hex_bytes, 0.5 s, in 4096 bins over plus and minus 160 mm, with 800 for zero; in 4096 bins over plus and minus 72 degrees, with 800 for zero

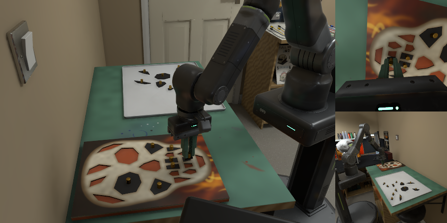R 57 516 640, 0 100 0, -91 0 -41, 11. Base. Camera 571, 0 51 86, 100 0 0

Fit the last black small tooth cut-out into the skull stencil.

84F823828804805843FFF800800800
